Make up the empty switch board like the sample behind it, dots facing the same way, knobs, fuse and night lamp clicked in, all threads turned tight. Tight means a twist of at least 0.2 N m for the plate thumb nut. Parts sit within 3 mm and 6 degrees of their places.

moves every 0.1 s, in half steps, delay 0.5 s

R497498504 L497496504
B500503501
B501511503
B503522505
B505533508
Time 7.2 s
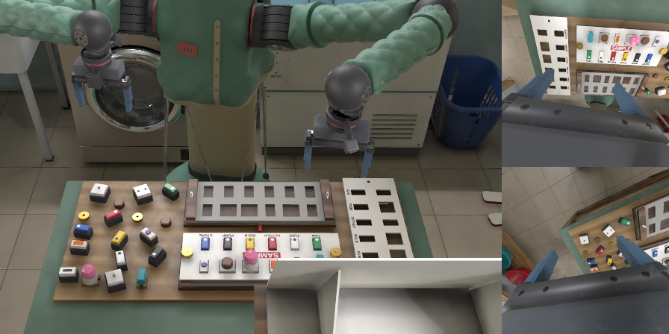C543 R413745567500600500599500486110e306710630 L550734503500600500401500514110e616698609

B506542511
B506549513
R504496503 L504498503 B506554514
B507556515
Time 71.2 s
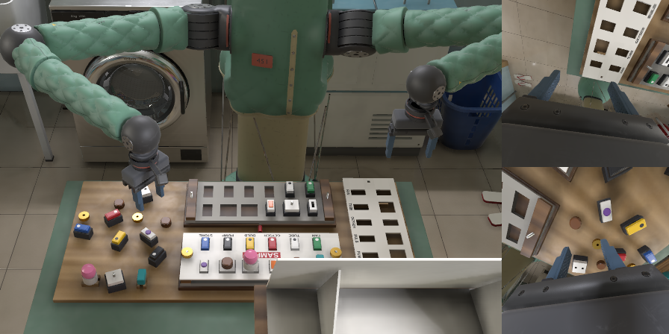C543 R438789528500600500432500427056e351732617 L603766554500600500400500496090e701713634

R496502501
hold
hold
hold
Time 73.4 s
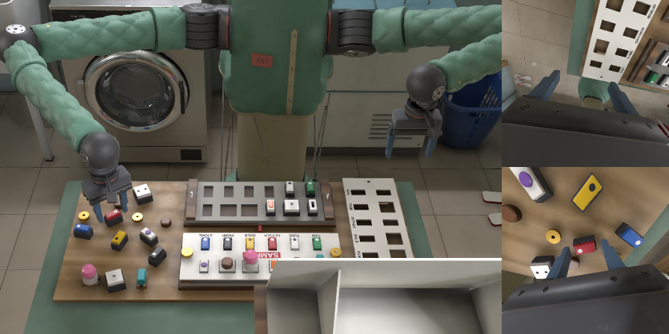C543 R417801527500600500419500442056e342739629 L603766554500600500400500496090e700713634

hold
hold
hold
hold
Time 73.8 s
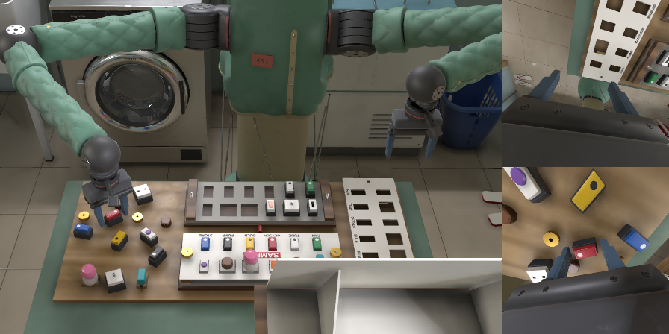C543 R417803527500600500419500442056e342740629 L603766554500600500400500496090e700713634

hold
hold
R502478502
R504456503
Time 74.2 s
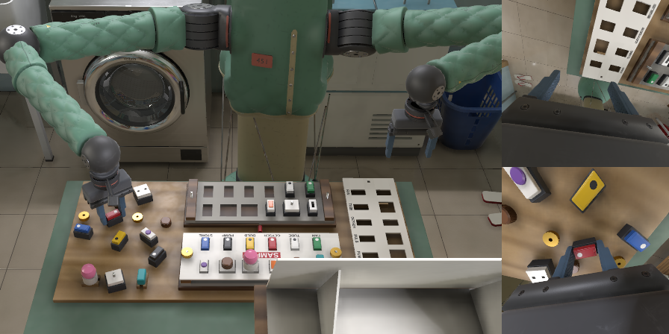C543 R417803527500600499419499442041e342740629 L603766554500600500400500496090e700713634

R513428505500496500500
R531414508500490500500e517468479
R560428516502482500500e523466468
R587456524502476500500e530474455
R610482531500470500500e536482444
R626492534500464500500e541482437
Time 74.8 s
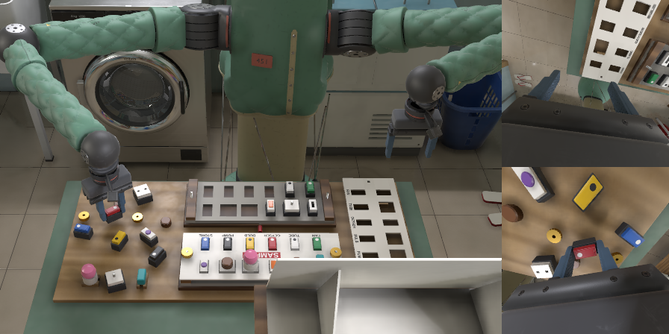C543 R417798527500600499419499442041e342739629 L603766554500600500400500496090e700713634

R631498537500464500500e549486428
R635498538500462500500e556484424
R630496534500462498500e560482424
R632496535500462498500e567482422
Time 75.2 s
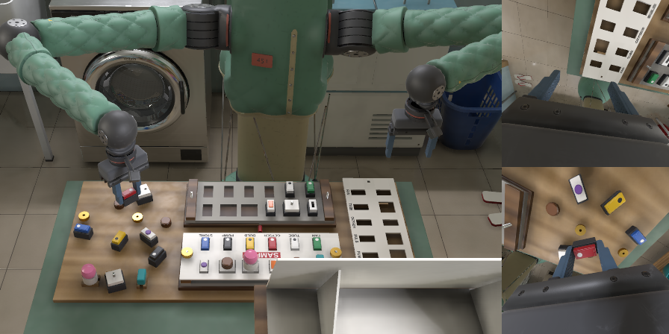C543 R431786530500600500428500431041e345733625 L603766554500600500400500496090e700713634

R629498536500464498500e573484421
R631500537500464500500
R628498534500464498500
R627498536502464498500e592492421
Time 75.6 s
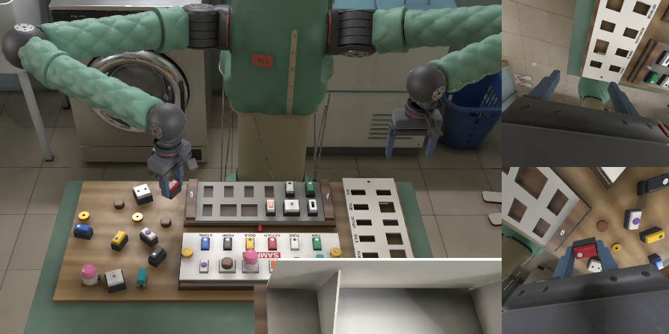C543 R458786537499600499449499414041e354729612 L603766553500600500400500496090e700713634

R623500535500464498500e595492425
R612506531500468500500e591496433
R585524525500474498500e574512446
R558540518500482498500
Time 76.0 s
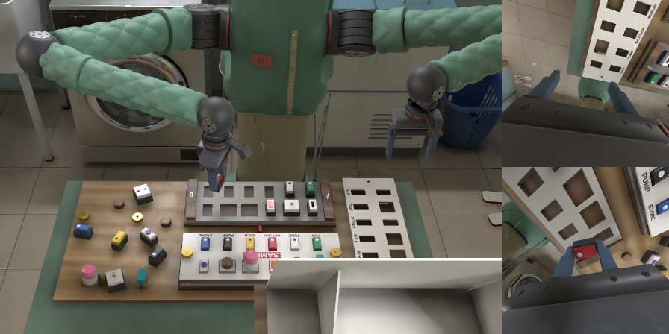C543 R486786544499600500473499404041e369724597 L603766554500600500400500496090e700713634

R529542510
R509530504
R499516504
R499504504500498500500
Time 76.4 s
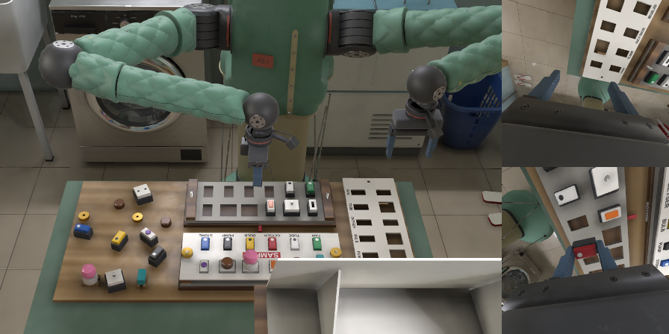C543 R509786550499600500495500400041e387721582 L603767554500600500400500496090e700713634

hold
hold
hold
hold
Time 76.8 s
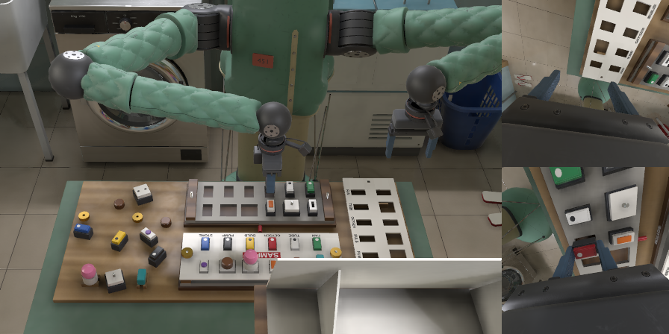C543 R517794552500600500503500400041e394725577 L603767553500600500400500496090e700712634

R494498501
R494498501
hold
R498496502
hold
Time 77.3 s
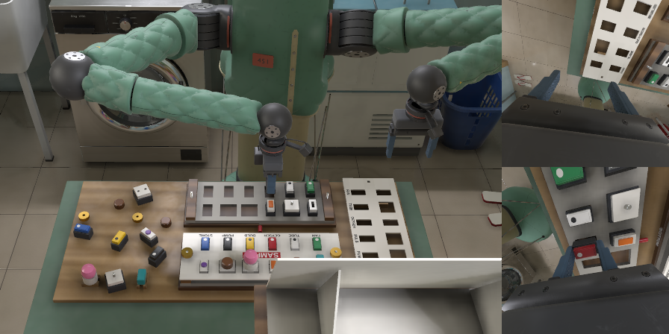C543 R517795552500600501504501400041e394726576 L603766554500600500400500496090e700713634

hold
hold
hold
hold
hold
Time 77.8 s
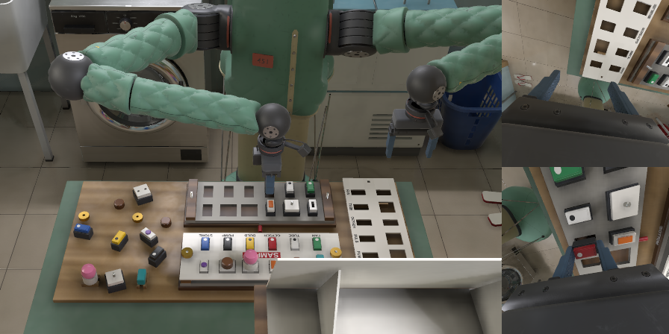C543 R516795552500600501504501400041e394726577 L603766554500600500400500496090e700713634

hold
R499498504
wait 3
R500502500
R502508500500502500500
R502512500
R500512502
R497512504
R497512504
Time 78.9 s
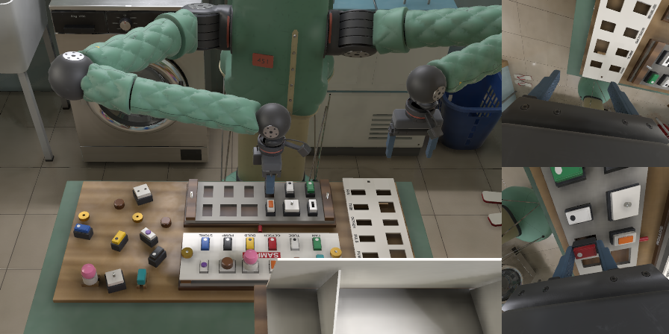C543 R517795552500600501504501400041e394726577 L603766554500600500400500496090e700713634

R500510502
R500506502
hold
hold
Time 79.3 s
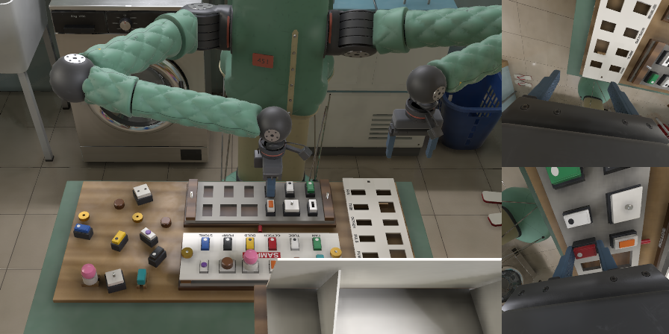C543 R517798552500600501503501400041e394727576 L603767554500600500400500496090e700713634

R500500502498500498510
hold
R500500502500500500500
hold
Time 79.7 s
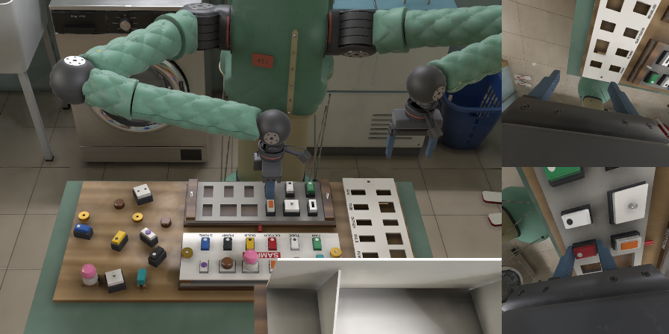C543 R517800552499600501503501400041e394728576 L603767554500600500400500496090e700713634

hold
hold
R497478504
R495460503
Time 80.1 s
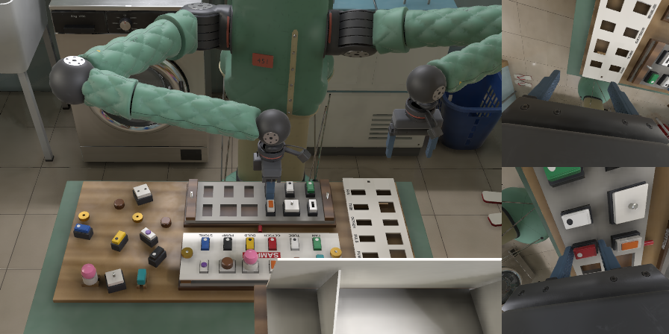C543 R517800552500600500503500400047e394728576 L603766554500600500400500496090e700713634

R484444501500498500500e489476512
R465440501500496500500e473476523
R437454499500490500500e446492536
R409480498500486500505e427514546
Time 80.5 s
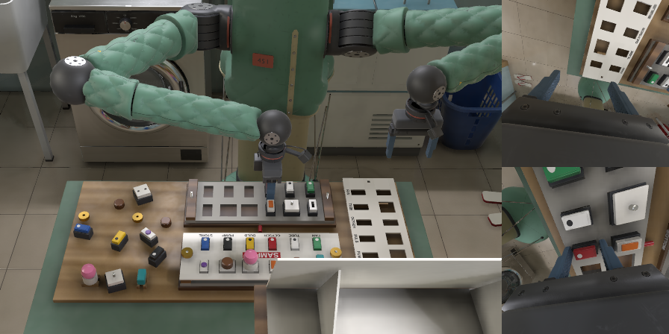C543 R517800552500600500503500400051e394728576 L603767554500600500400500496090e700713634

R385496495500482500500e410526559
R369498494500480500500e402532572
R364498495500480500500e402532580
R366498497500480500500e410532584
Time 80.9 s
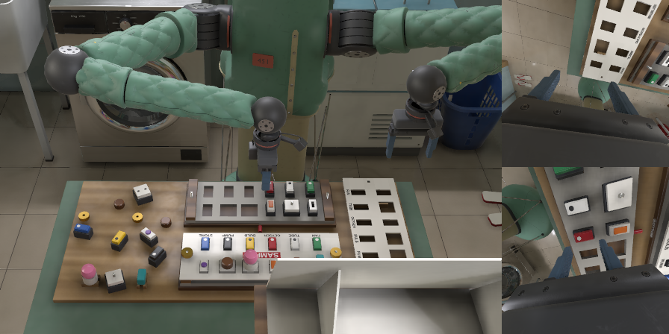C543 R512789552500600500505500400051e391723579 L603767554500600500400500496090e700713634

R368498496500480500500e417528585
R368498496500480500500e428526585
R365498493500480500500e431530588
R367502493500480500500e438534585
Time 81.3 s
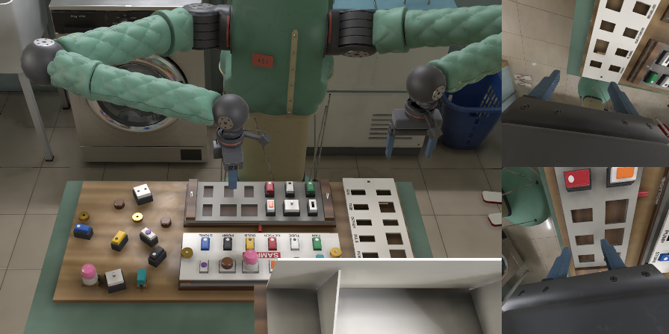C543 R491788550500600500517500401056e372727592 L603766553500600500400500496090e700713634

R380514496500482502500e450532574
R400526498500484502500e464530558
R429530498500490500500e476526540
R458524498500494500500
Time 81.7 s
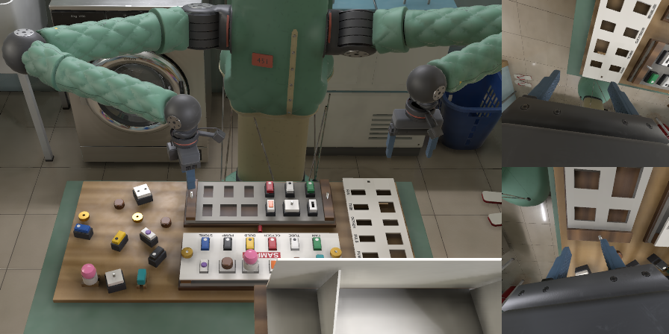C543 R464788549501600500531500405056e354732612 L603766554500600500400500496090e701713634

R482512500
hold
hold
R502498502
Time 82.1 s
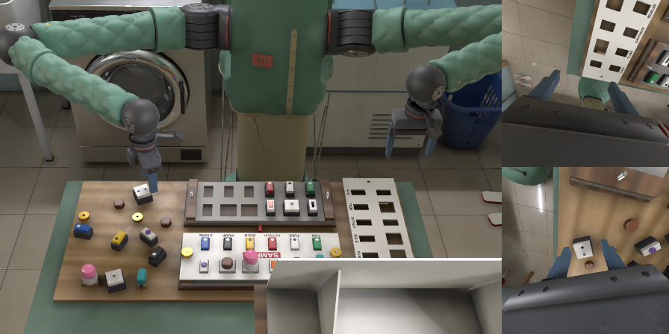C543 R436793548501600500545500410056e342739629 L603766554500600500400500496090e701713634

hold
hold
hold
R502498500
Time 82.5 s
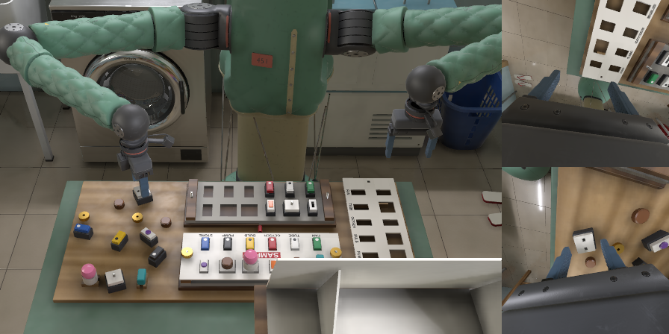C543 R433795548501600500546500411056e339741634 L603766554500600500400500496090e700713634

hold
hold
R502496502
hold
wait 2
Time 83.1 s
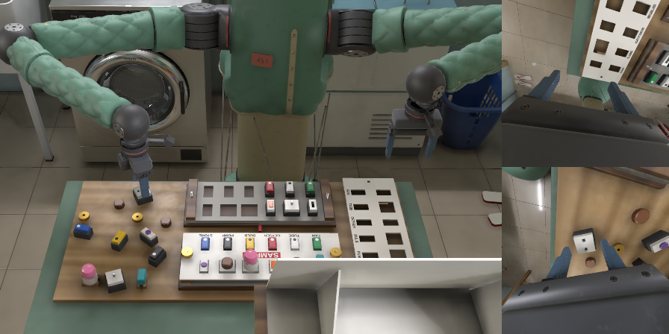C543 R433795548501600500546500411056e339741633 L603766554500600500400500496090e700713634

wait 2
R497506504
R495516505500502502500
R497526505
R500530502
R500526502
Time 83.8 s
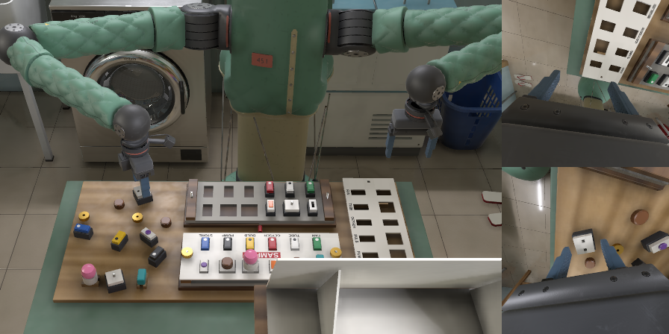C543 R433795547501600500546500411056e340741633 L603766554500600500400500496090e700713634

R500516502
hold
R502500502
R502498502500500500476
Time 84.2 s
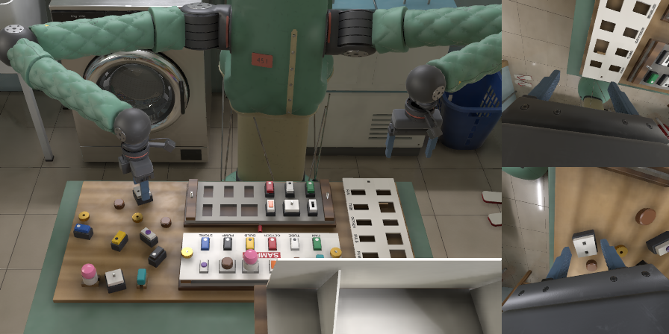C543 R433799548500600500545500411056e339742633 L603766554500600500400500496090e700713634

hold
hold
hold
hold
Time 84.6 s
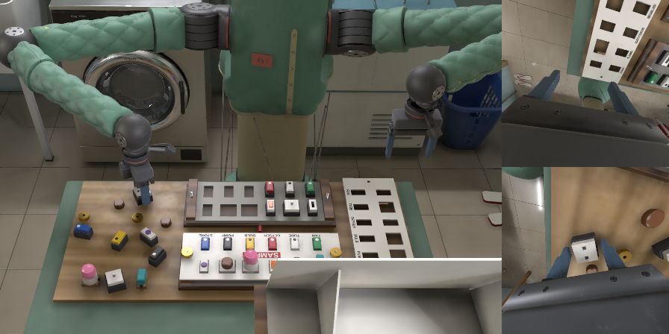C543 R432803548500600500545500411056e339744633 L603766554500600500400500496090e700713634

hold
R500480502
R502458500
R513430498498502500500e511474484
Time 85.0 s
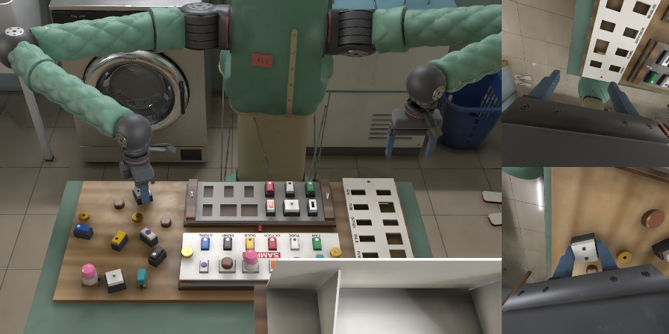C543 R433803548500600500545500411041e339744633 L603766554500600500400500496090e700713634

R529414496500506500500e518462471
R557428493500510500500e531462449
R584454487500514500500e546468424
R608482481500518500500e560476404
R623492478500522500500e572474394
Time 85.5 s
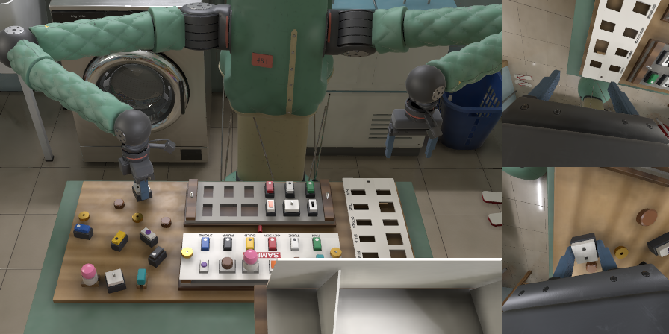C543 R433800548500600500545500411041e339743633 L603766554500600500400500496090e700713634

R631496478500522500500e579476394
R631496478498522498500e586476397
R631496480498522498500e591476402
R629496479498524500500
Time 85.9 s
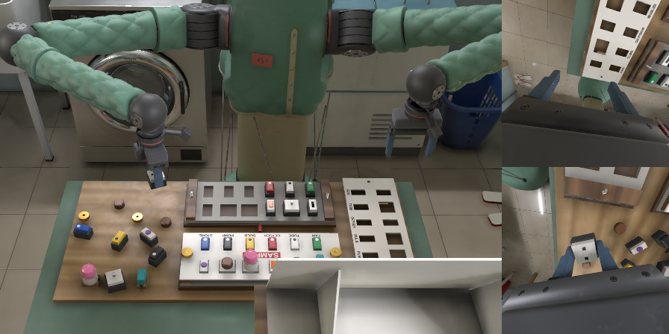C543 R446786545500600500538500407041e345735625 L603766554500600500400500496090e700713634

R620500480500522500500
R610508481500520498500
R584524487498514498500e573504441
R559540492498510498500e556510456
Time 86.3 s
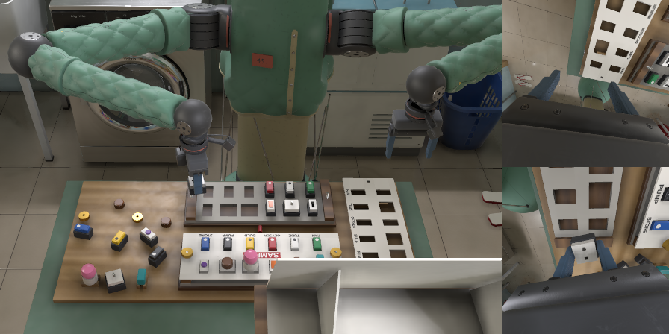C543 R473785540500600500522500402041e360730604 L603767553500600500400500496090e700713634

R529540498e530520473
R508532500
R498516502
R498504502500502500500
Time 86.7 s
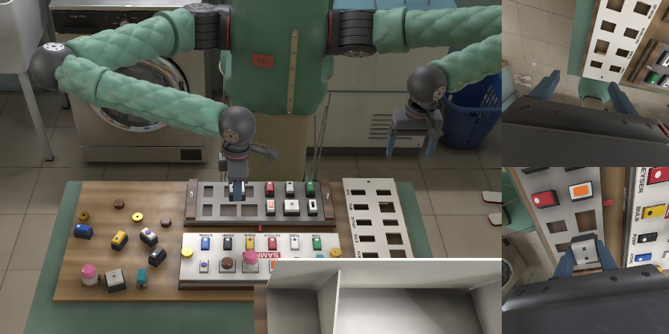C543 R498787536500600500507500400041e380726586 L603767553500600500400500496090e700713634

hold
hold
R498496502
hold
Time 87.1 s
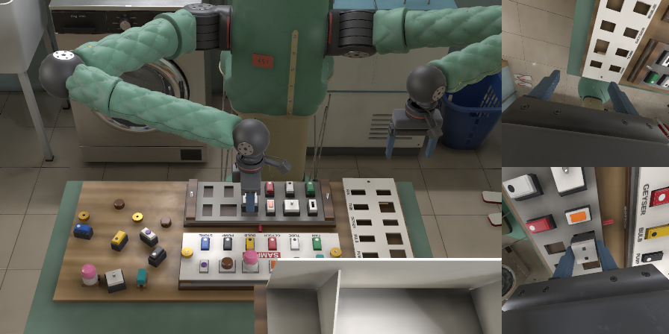C543 R504794535501600500504500400041e386728581 L603767554500600500400500496090e700713634

R496496501
R493494503
hold
hold
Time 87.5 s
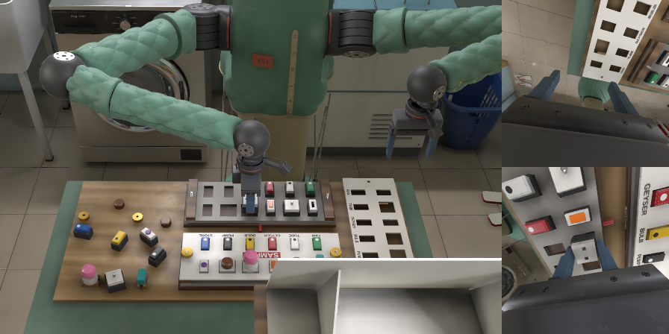C543 R504795535500600500503500400041e387728581 L603766554500600500400500496090e700713634

R500498502
hold
hold
hold
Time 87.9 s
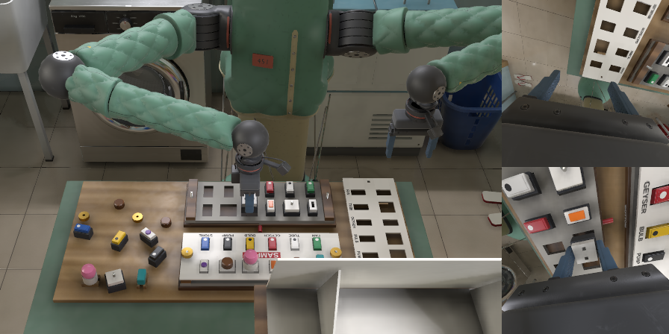C543 R504795534500600500503500400041e386728581 L603766554500600500400500496090e700713634

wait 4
R500498502
hold
hold
hold
R500504502
R502512502
R500516502
R500514502
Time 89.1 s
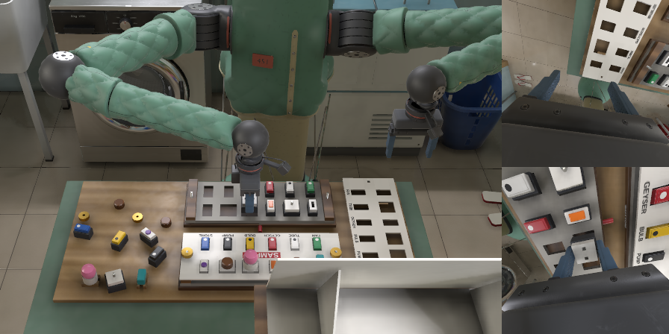C543 R504795534500600500503500400041e386728581 L603766554500600500400500496090e700713634

R498510502
R498510502498498500500
R500510502
R500504502
hold
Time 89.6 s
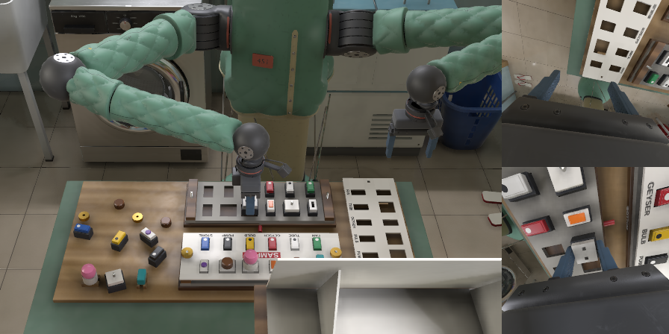C543 R504797535500600500503500400041e387730580 L603766554500600500400500496090e700713634

hold
R498498502
hold
hold
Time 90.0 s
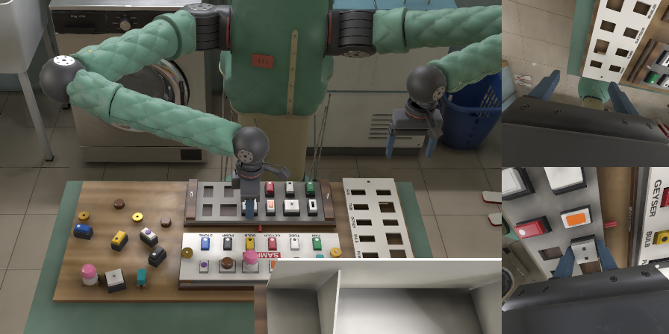C543 R504800534500600500504499400041e386731580 L603766554500600500400500496090e700713634

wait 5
R498498502500500500510
R498498502500500500509
hold
hold
hold
hold
R499480504
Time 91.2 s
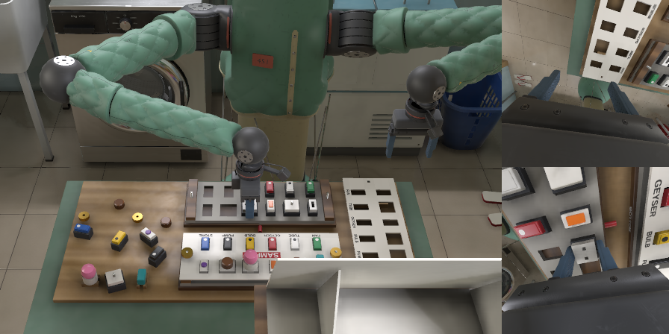C543 R504800534500600500504500400041e386731580 L603766554500600500400500496090e700713634

R497462504
R486444499500494500500
R469442492500486500500
R440458482500476500500
R414480472500466500500e452512533
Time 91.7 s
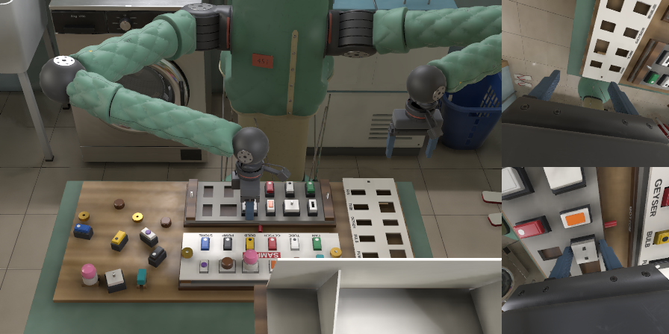C543 R504800534500600500504500400050e386731580 L603766554500600500400500496090e700713634

R390496468500456500500e440520543
R377498463500448500488e437522548
R373498460500446500500
R373496460500448500500
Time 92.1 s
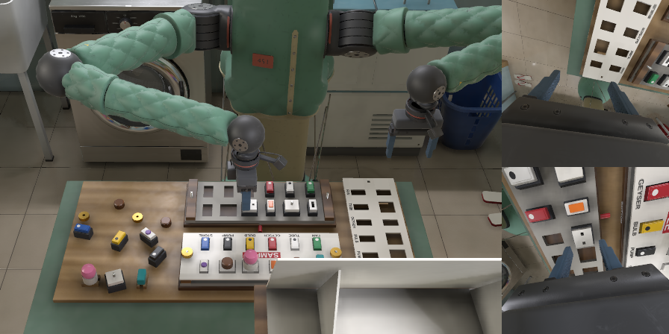C543 R500790533500600500511500401050e384728583 L603766554500600500400500496090e700713634

R371498460500446502500
R371498460498446502500e459520541
R371498460498444502500e461518541
R377500463500448500500e469518534
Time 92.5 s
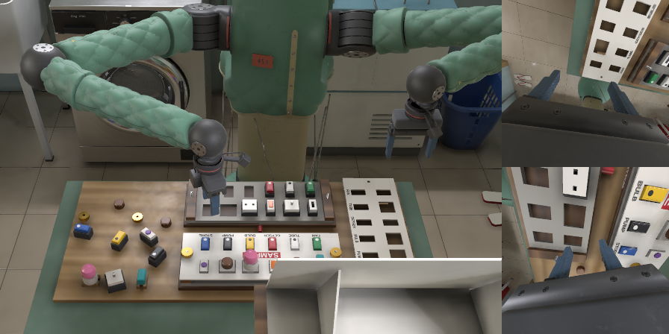C543 R477789526501600500542500409040e371730592 L603766554500600500400500496090e700713634

R388514467500452500500e476520526
R404526470500460502500
R431528478500470502500
R458524487500482502500
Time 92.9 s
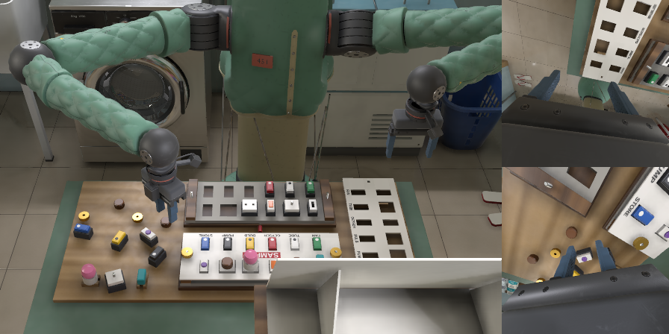C543 R453789518500600500570500429038e360736603 L603766554500600500400500496090e701713634

R482512496
R496502501498498500500
hold
R500496502500500500500
